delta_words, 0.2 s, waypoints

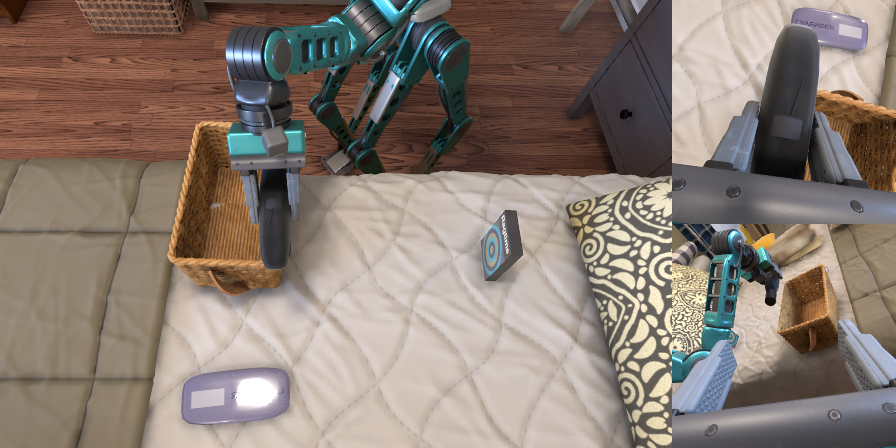R -242 401 746, 25 28 -93, -92 38 -14, 94. L -72 536 292, 4 84 -54, -100 1 -7, 46. Camera 1443, 2 89 45, 100 -3 0

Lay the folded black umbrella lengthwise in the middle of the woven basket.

R away 1 L left 81 down 11 away 54 cw 5 close 10
